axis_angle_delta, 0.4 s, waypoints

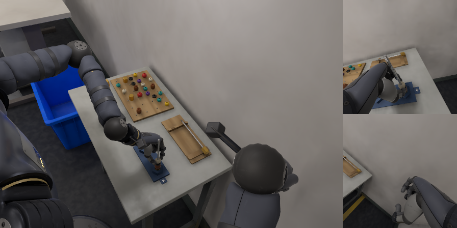R 478 -391 385, 0 0 -100, 100 0 0, 21, tips 16 22 106, 17 73 107, 6 44 74, -10 40 66, -22 39 59. L 459 -66 89, 2 -37 -93, -100 -8 2, 8, tips 15 -31 124, 15 -64 125, 7 -45 63, -10 -43 56, -22 -42 51. Base. Camera 143 -465 895, 45 50 -74, 78 -62 6

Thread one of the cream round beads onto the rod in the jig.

right position: 0.0 0.0 0.0; gripper: 2.1; thumb: 0.0 0.1 0.0; index: 0.1 0.0 0.0; middle: 0.0 0.0 -0.1; ring: 0.0 0.0 -0.1; little: 0.1 -0.1 0.0
left position: 0.0 0.1 -0.3; rotation: -0.30 -0.55 0.78 0.1; gripper: 0.0; thumb: 0.0 -0.8 -0.2; index: 0.1 0.7 -0.2; middle: 0.0 0.0 0.0; ring: 0.0 0.1 0.0; little: 0.1 0.1 0.1
